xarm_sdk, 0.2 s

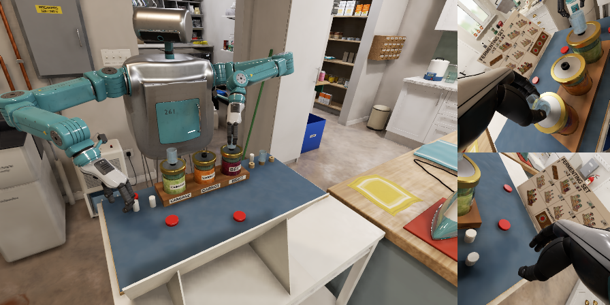R 502 -320 1024, 0 0 -100, 83 56 0, 46, tips 16 16 125, 21 77 126, 4 78 125. L 402 106 1085, 0 -1 -100, -87 49 0, 25, tips 15 -25 124, 22 -65 125, 4 -66 125. Base. Camera 1086 -331 1480, -74 46 -49, 51 86 4
right.set_servo_cartesian([501.8, -319.9, 1023.6, -179.8, 0.1, 124.1])
right.set_gripper_position(406)
right.move_thumb(15.5, 16.5, 124.7)
right.move_index(21.1, 77.2, 125.6)
right.move_middle(4.5, 77.6, 125.3)
left.set_servo_cartesian([401.6, 105.9, 1085.4, -179.8, -0.3, -119.5])
left.set_gripper_position(225)
left.move_thumb(14.6, -25.5, 124.3)
left.move_index(21.9, -65.4, 124.7)
left.move_middle(4.2, -66.4, 124.7)
base.move(0.0, 0.0, 0.0)

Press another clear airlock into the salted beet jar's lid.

right.set_servo_cartesian([501.2, -320.1, 1024.2, -179.9, 0.1, 124.1])
right.move_thumb(15.5, 16.7, 124.7)
right.move_index(21.0, 76.5, 125.5)
right.move_middle(4.0, 77.2, 125.2)
left.set_servo_cartesian([401.2, 105.1, 1087.5, -179.9, -0.3, -119.5])
left.set_gripper_position(94)
left.move_thumb(18.2, -55.4, 114.1)
left.move_index(20.4, -47.2, 119.3)
left.move_middle(4.6, -57.5, 121.8)
base.move(-0.1, 0.1, 0.0)
